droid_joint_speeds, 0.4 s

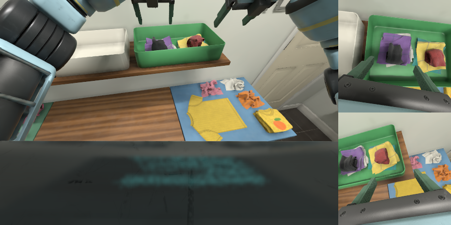R joints 95 36 -50 98 64 -101 39, 548 -208 1306, 62 12 -78, 18 -98 0, 94. L joints 108 6 -65 61 63 -101 51, 600 52 1297, 48 2 -88, 3 -100 0, 100. Torso joints 520. Base. Head 0 54. Camera 80 0 1434, 58 0 -81, 0 -100 0

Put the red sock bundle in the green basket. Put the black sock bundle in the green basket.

[-0.08, 0.19, 0.08, 0.32, 0.02, 0.01, 0.10, 0.14, 0.03, 0.45, -0.05, 0.91, 0.19, -0.08, 0.35, 0.09, -0.001, 0.000, 0.000, 0.000, 0.00, 0.00]
